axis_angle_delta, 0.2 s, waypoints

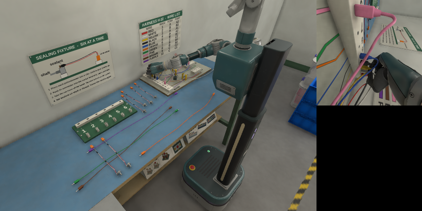R 644 68 861, 86 1 -51, 5 99 11, 0, tips 14 40 105, 19 51 107, 6 45 63, -10 43 56, -22 42 51. Base. Camera -303 884 1608, 55 -53 -65, -70 -72 -1

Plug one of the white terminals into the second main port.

position: -0.1 0.1 -1.2; rotation: -0.73 0.63 -0.25 0.7; thumb: 0.8 2.1 -1.5; index: 0.5 -2.1 -1.7; middle: 0.0 0.0 0.0; ring: 0.0 0.0 0.0; little: 0.0 0.0 0.0
base: 0.0 0.0 0.0
